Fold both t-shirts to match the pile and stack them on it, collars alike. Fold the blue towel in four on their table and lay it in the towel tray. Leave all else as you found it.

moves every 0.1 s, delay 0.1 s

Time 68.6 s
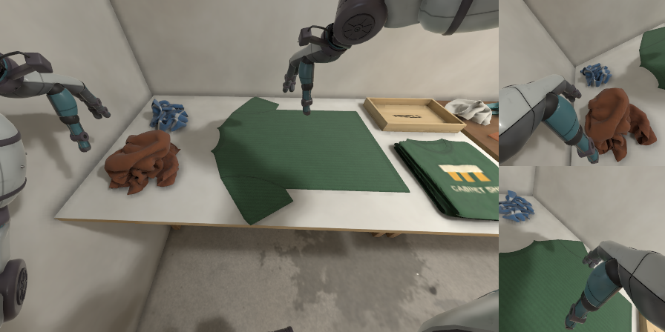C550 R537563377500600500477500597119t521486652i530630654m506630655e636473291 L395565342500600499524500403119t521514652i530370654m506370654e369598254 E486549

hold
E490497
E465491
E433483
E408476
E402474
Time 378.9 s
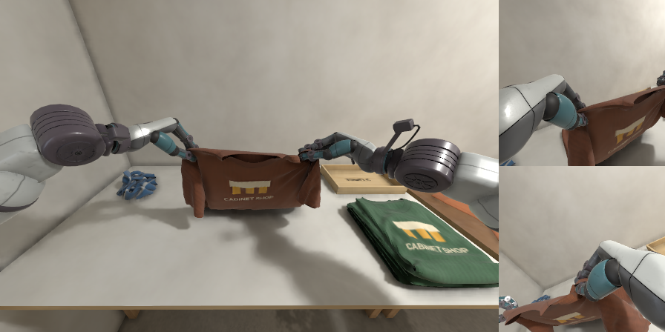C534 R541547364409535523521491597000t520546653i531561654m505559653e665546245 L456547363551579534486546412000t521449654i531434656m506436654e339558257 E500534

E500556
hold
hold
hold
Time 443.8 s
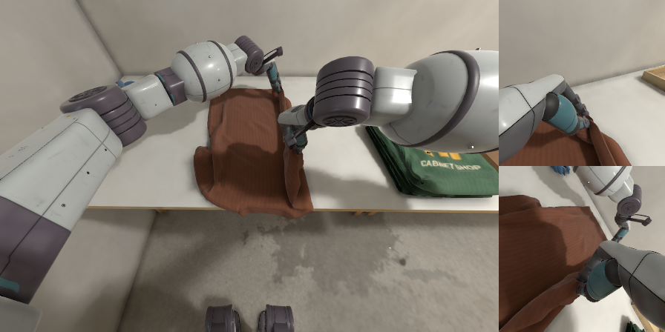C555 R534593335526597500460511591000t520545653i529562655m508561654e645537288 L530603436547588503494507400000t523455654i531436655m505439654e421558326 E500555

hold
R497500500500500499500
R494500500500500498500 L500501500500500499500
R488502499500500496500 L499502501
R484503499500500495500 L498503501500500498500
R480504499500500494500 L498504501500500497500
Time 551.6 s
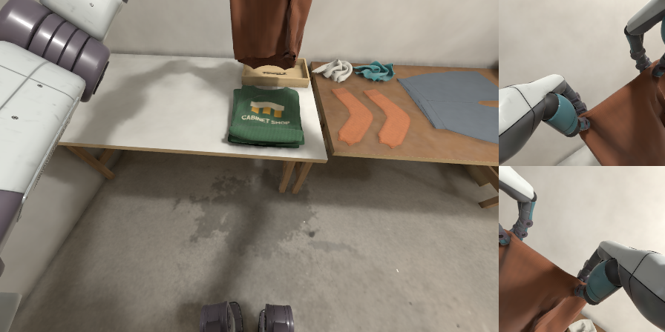C555 R542502445498591542495458590004t522540653i530564655m510564656e613504313 L490502448509591541481543412002t524458654i532436655m511436656e419528330 E500555

hold
hold
R499500500 L499499500
hold
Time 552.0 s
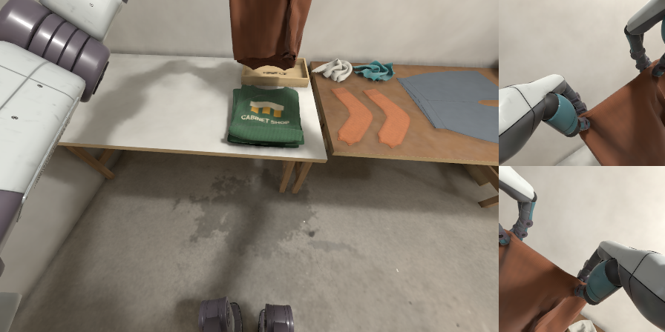C555 R542502445498591542494458590004t522540653i530564655m510564656e613504313 L489503448509591541481542412002t524458654i532436655m511436656e419528329 E500555

hold
hold
hold
hold
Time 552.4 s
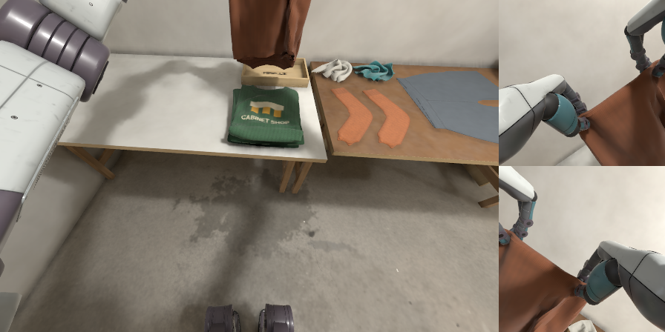C555 R542502445498590542494457590004t522540653i530564655m510564656e613504313 L489502448509591542481542412002t524458654i532436655m511436656e419528330 E500555

hold
hold
hold
hold
hold
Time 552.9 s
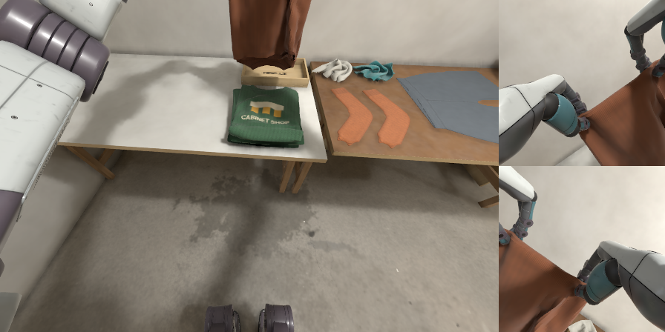C555 R542502445498591542494457590004t522540653i530564655m510564656e613504313 L489502448509591542481542412002t524458654i532436655m511436656e419528330 E500555

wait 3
R501501499 L501500499
R502502499 L502502499
R504504498 L504504498
R506506497 L506507498
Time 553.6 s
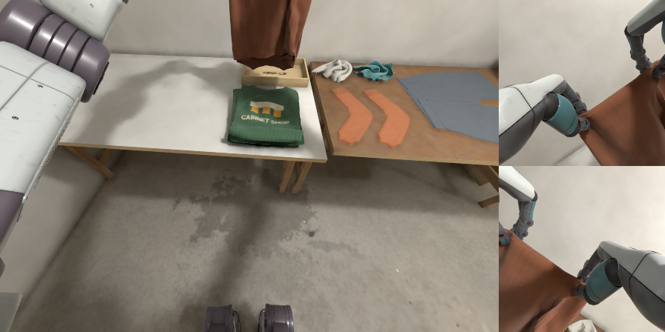C555 R542503445498590543494457590004t522540653i530564655m510564656e613504313 L490503448509591542481542412002t524458654i532436655m511436656e419528330 E500555

R508509495 L508509496
R509511494500501500500 L509512495500501500500
R507514493 L507515494
R504516492 L503517493
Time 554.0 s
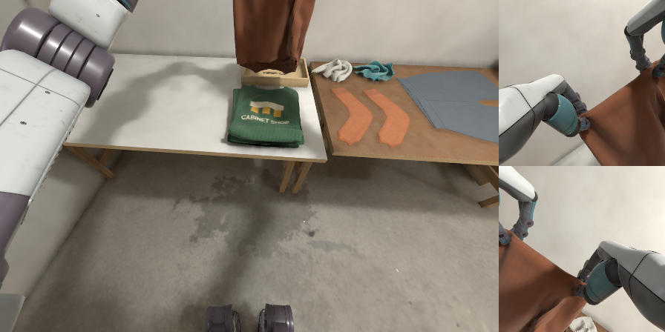C555 R546507443498590543495457590004t522540653i530564655m510564656e616507311 L493507447509591541480543412002t524458654i532436655m511436656e419531330 E500555

R501517492 L500517492
R499517491501500501500 L499517492501500499500
R499517491e511508494 L499517491
R500516490501500500500e511507493 L499517490501500500500
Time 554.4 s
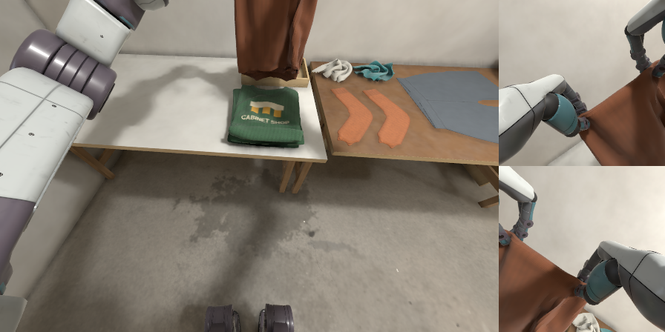C555 R546516439497590544495456590004t522540653i530564655m510564656e622512308 L493516443510590542480544412002t524458654i532436655m511436656e415540328 E500555

R499515489501500500500e511507493 L499514489501500500500
R500517488501500500500e512509493 L499518488501500500500
R499513488502500500500 L499512488502500499500
R499514487502500500500 L499515487
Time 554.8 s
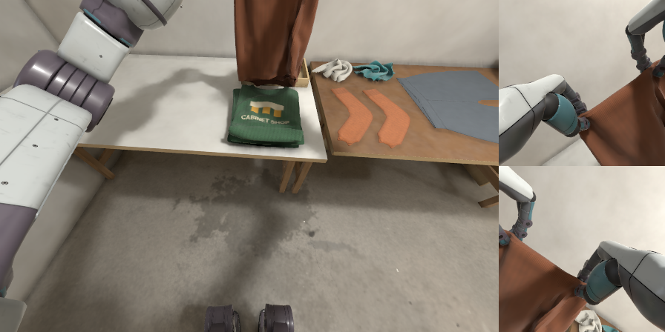C555 R546521434498589546495454589004t522540653i530564655m510564656e626515305 L493521438510589545481546413002t524458654i532436655m511436656e410546326 E500555

R499514487 L498515487501501500500
R499514487501500500500 L499514487502501500500e486512493
R499515486502500500500 L499514486502500499500
R499514486 L498513486
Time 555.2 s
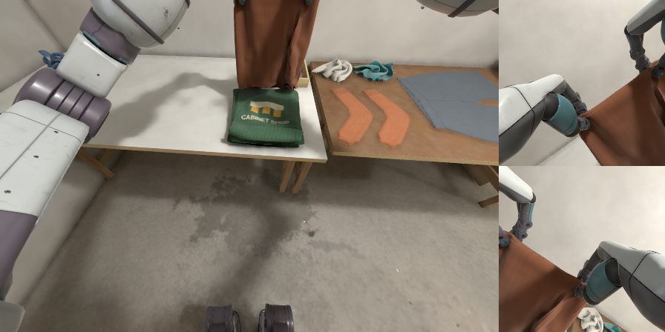C555 R545527429497588548495452588004t522540653i530564655m510564656e631518302 L492527433511588547481548415002t524458654i532436655m511436656e405551323 E500555

R499513486502500500500 L499514486501500500500
R499514486 L499513487502500500500
R500513487501500500500 L499514487
R499511488501500500500e509504492 L499512487501500499500
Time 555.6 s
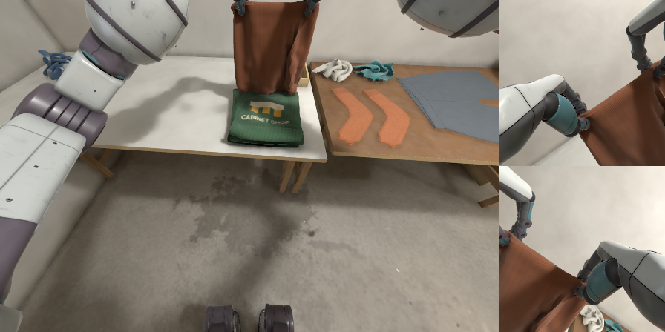C555 R545532423497587550495450587004t522540653i530564655m510564656e634522299 L492533427511586549481550416002t524458654i532436655m511436656e401557320 E500555

R499510489501500500500e508504493 L499509489
R499508491501500500500e505502495 L499508491501500500500
R500505494 L499505494
R500502497 L499502496
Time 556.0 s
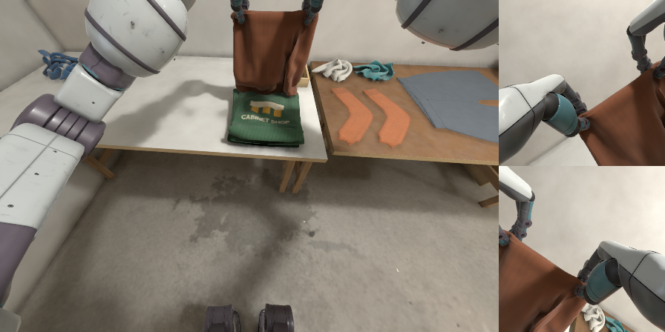C555 R544536419497586551495449586004t522540653i530564655m510564656e637524297 L492536424511586550481552417002t524458654i532436655m511436656e398561318 E500555

R500502498 L500503498
hold
hold
hold
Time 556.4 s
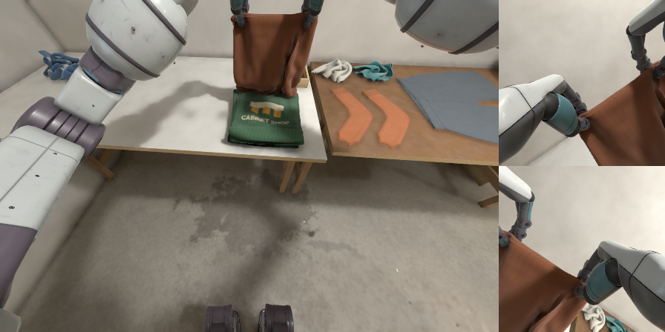C555 R544537419497586551495449586004t522540653i530564655m510564656e637524297 L492537423511586550481551416002t524458654i532436655m511436656e398561318 E500555

hold
R500500500501500500500
hold
R500500500
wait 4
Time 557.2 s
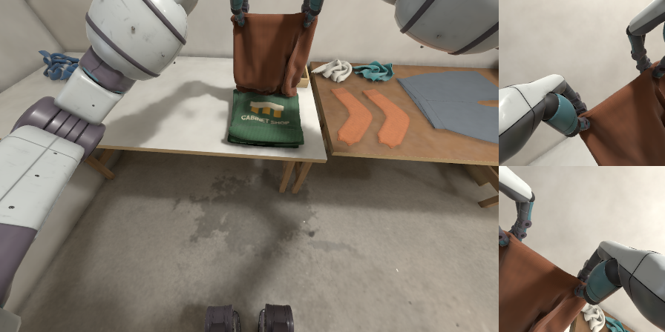C555 R544537419497586551495448586004t522540653i530564655m510564656e637524297 L492537423511586550481551416002t524458654i532436655m511436656e398561318 E500555

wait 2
R500500499 L500500499
R500501498 L499501498
R500503495501500500500 L499503496501500500500
R500505493 L499505493
R499507491501500501500 L500507490502500499500
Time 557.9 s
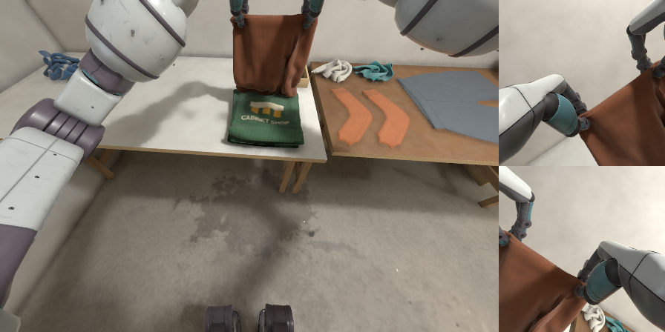C555 R544538418497585552495448585004t522540653i530564655m510564656e637525297 L492538422511585551481552417002t524458654i532436655m511436656e398562317 E500555

R500508489502500501500 L499508489
R499510486502500500500 L498511487502500500500
R499512485503500500500 L498511485502500500500
R498514483503500500500 L499514482503500499500
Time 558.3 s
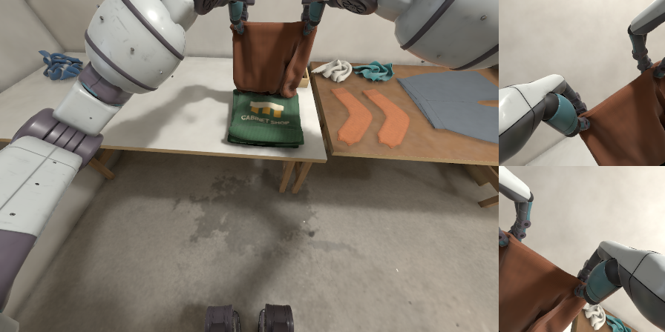C555 R544542412497584555495445584004t522540653i530564655m510564656e640528294 L491542416512584553482555418002t524458654i532436655m511436656e394567314 E500555

R499515482503500500500 L498514482503500499500e488513489
R499514482503500500500e509506490 L498515482503500499500
R499516482502500500500 L498515482
R499515483502500500500 L499516482502501500500
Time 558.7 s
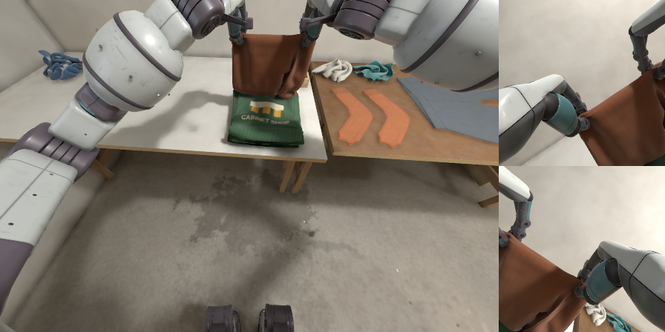C555 R543547405497581558496442581003t522540653i530564655m510564656e644531289 L491548409513581557482558421002t524458654i532436655m511436656e389573309 E500555

R498516482502500500500 L498516483503500500500
R498516483503500500500 L498516483503500499500
R499516483503500500500 L498516483502500499500
R499517483502500500500 L498516483502500500500
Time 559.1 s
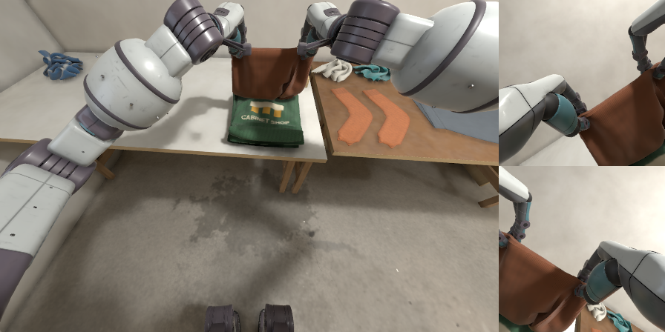C555 R543554398497579561495439579003t522540653i530564655m510564656e647536286 L490554402514579560483561423002t524458654i532436655m511436656e385579303 E500555

R499516483502500500500e505507492 L499517483502500500500e491511487
R499517484502500500500e504507493 L499517483502500499500
R499517484503500500500e505509492 L498517484502500499500
R498517484503500500500e504511493 L498516484502500500500
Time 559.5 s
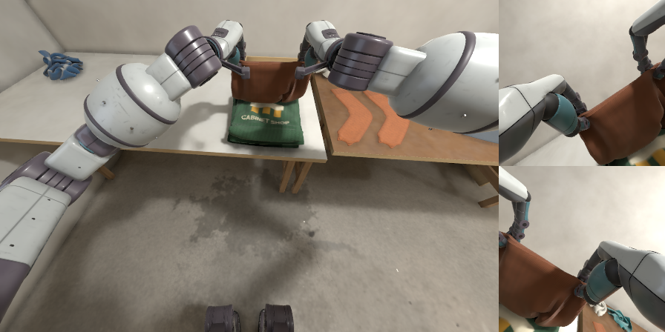C555 R542561391497577564495436577003t522540653i530564655m510564656e649540283 L489561395514577562483564425002t524458654i532436655m511436656e382585297 E500555

R498517484e504510493 L499516484503500500500
R499517484502500501500e504510492 L499517483503500499500
R499518484503500501500e504511492 L498518484503500499500
R499518483504500500500 L498518484503500499500
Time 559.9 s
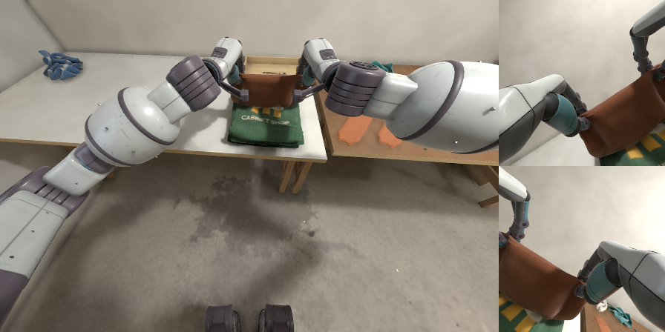C555 R541567384496575567496433574003t522540653i530564655m510564656e650544279 L489567388515574565484567428002t524458654i532436655m511436656e379590291 E500555

R499517484504500500500 L499517484503500499500
R499517484503500500500 L499517484503500499500
R499517484503500500500 L499518484503500500500
R498518484503500500500 L498518484503500500500e493511481
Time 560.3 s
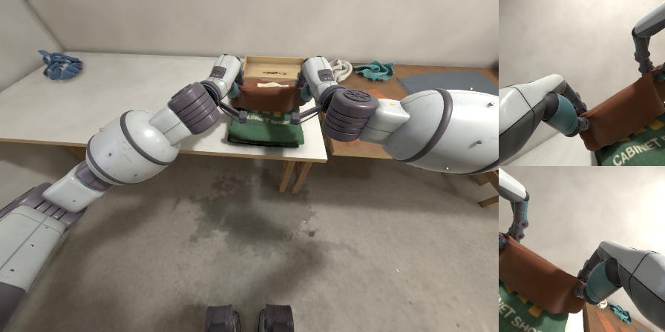C555 R541573378496572570496430572003t522540653i530564655m510564656e651548277 L488573382516572568484570430002t524458654i532436655m511436656e377595285 E500555

R499518484503500500500 L498518484503500499500e493511481
R499518484504500500500 L498518484503500499500e494512480
R499518484504501500500 L499518484504500499500e496514480
R499517486504501501500 L499516485504500499500
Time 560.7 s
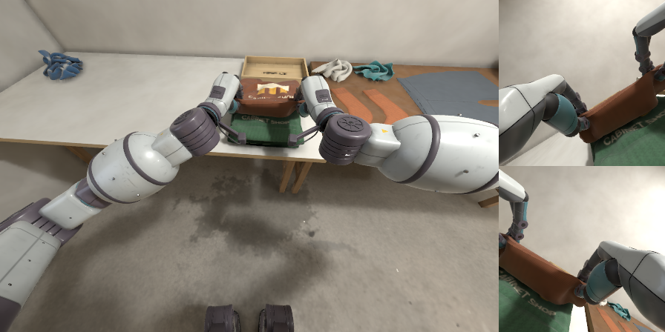C555 R540581372496568573496427568003t522540653i530564655m510564656e652553274 L488581376516568571485573433002t524458654i532435655m511436656e374600277 E500555

R499516486503500500500 L499516486503500499500
R499514488503500500500e502506495 L499514488503500499500
R499512489503500500500 L499512489503500500500
R499509492 L499509491502500500500
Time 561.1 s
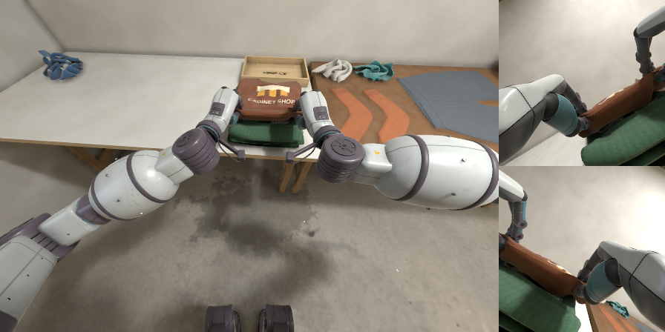C555 R540587366496564577497423564003t522541653i530564655m510564656e653558271 L487587370517564575486577437002t524458654i532435655m511436656e373606268 E500555

R499508494501500500500 L499508494
R500505496501500500500 L499505496501500499500
R500504497
L500501499501500500500
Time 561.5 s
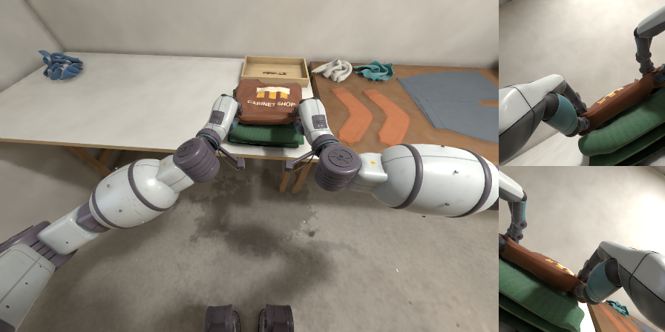C555 R540590364496563577497423563003t522541653i530564655m510564656e653560270 L487590368518563575486577438002t524458654i532435655m511436656e372608265 E500555

hold
hold
hold
hold
R500500498501500500500 L500500497
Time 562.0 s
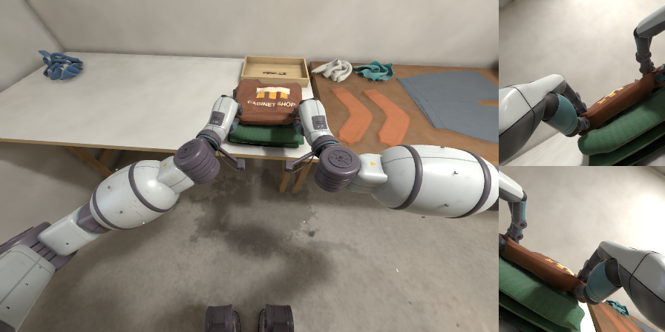C555 R540590364496563577497423563003t522541653i530564655m510564656e653560270 L487590368517563576486578439002t524458654i532435655m511436656e372608265 E500555

R500501495 L499501494501500500500
R500502492501500500500 L499501492
R499502490502500500500 L499502491501500499500e497502494
R499502490 L499502490502500499500e497502493
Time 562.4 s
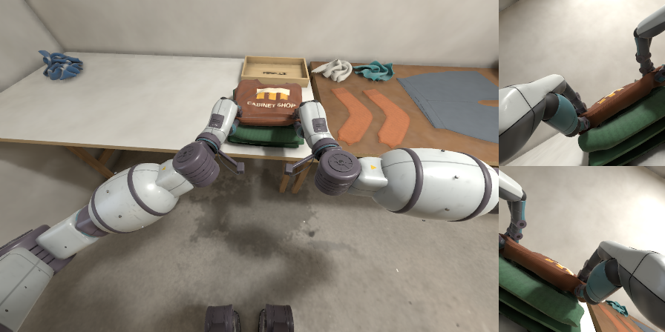C555 R540590361496562578497421562003t522541653i530564655m510564656e653561269 L487590365518562576486578440002t524458654i532435655m511436656e372609262 E500555

R499502490502500500500 L499503490e497503491
R500501492 L499501491e499502492
R500502493 L499501493501500500500e499502494
Le499501497
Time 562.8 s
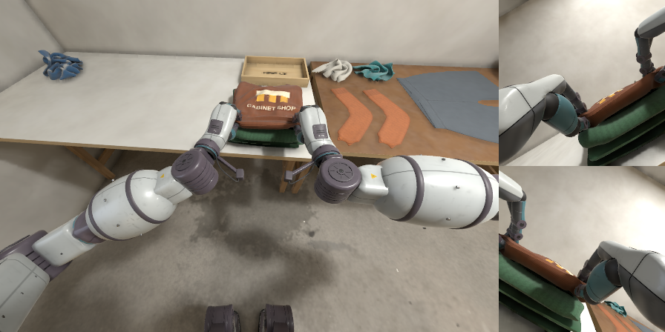C555 R539590358496560580497420560003t522541653i530564655m510564656e653562268 L487591362518561577486580441002t524458654i532435655m511436656e371610259 E500555

hold
L500500500
hold
R500500499
hold
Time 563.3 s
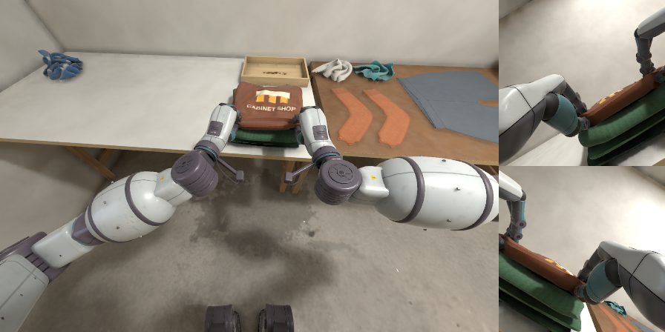C555 R539591358496561579497420560003t522541653i530564655m510564656e653562268 L486591361518560578486580441002t524458654i532435655m511436656e371610259 E500555

hold
R500500499
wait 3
R500498501t503534487i499476489m497486492 L500498501t502464485i497521490m496514492
R500496503t502521493i499489495m497496495 L500496503t500478492i497508495m496504495
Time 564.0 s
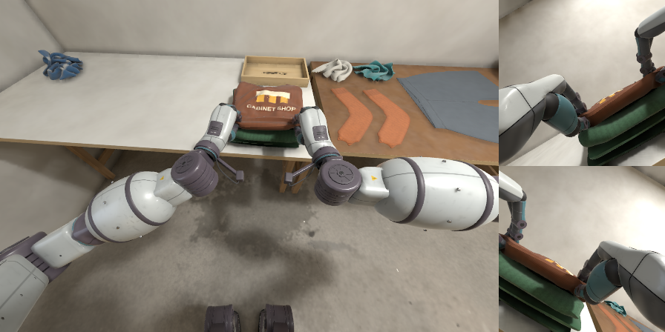C555 R539591357496561579497420560003t522541653i530564655m509564656e653562267 L487591362518560578486580441002t524458654i532435655m510436656e371610259 E500555

R500495503t500501499i500510500m498512498 L500495504t499500498i499489499m498485500
R500496503t501489500i501520500m501520499 L501496503t499513500i501482501m500475502
R500495503t500486501i501521500m500517499 L501496503t499517500i501480500m500480499
R499495503t500486501i501517499m500515500 L500496503t499517501i500484500m499488498
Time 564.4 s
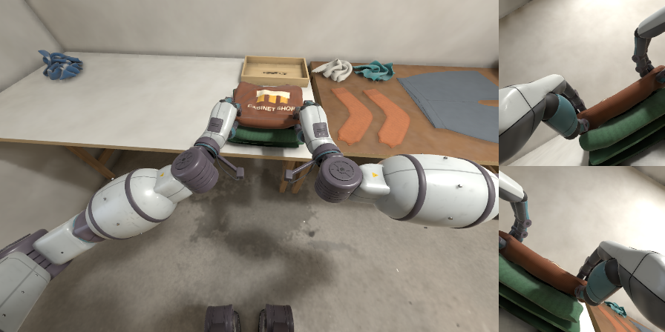C555 R539589359496561579497420560028t522533653i530582655m506581654e653561268 L487589363518560578486580441030t521466653i530418655m506415656e371609261 E500555

R499497502t500495500i500506499m500506500 L500497502t500506500i500494499m500497498
R500499501i500500499 Lt500500501i500501500m500501500
Rt500501500m500499500 Lt500497500
Ri500499500 Lt500498500m500501500
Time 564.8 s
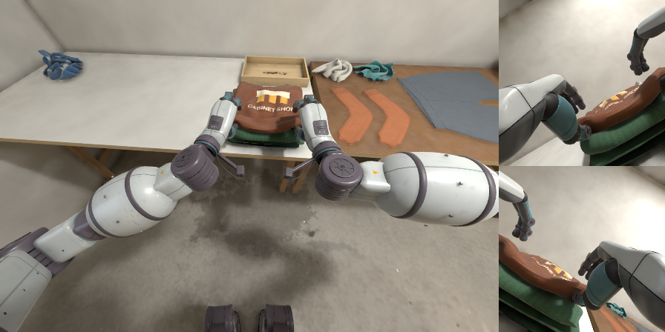C555 R539588359496561579497420560039t521528653i530588654m506588654e653561268 L487588364518560578486580441040t521473654i530412655m506413654e371609262 E500555

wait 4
R500500501
hold
hold
hold
B496500500
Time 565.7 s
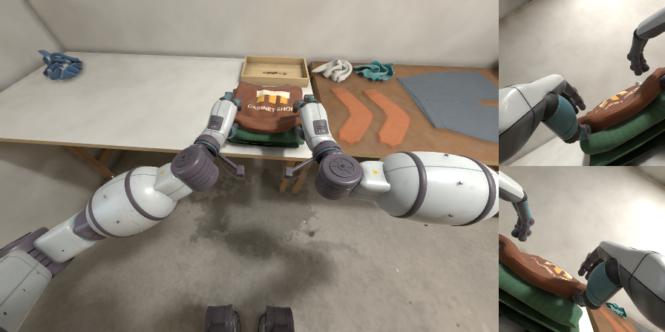C555 R539588360496560580497420560038t521529653i530587654m506587654e653561268 L487588364518560578486580441037t521471653i530413655m506413654e371609262 E500555

B485501500
B469502500
B457503500
B454503500
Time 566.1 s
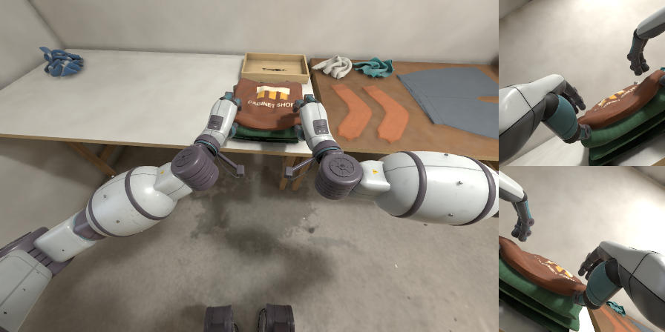C555 R539588359496561579497421561038t521529653i530587654m506587654e653561268 L487588363518561578486580441037t521471653i530413655m506413654e371609261 E500555

B463502500
B481501500
hold
hold
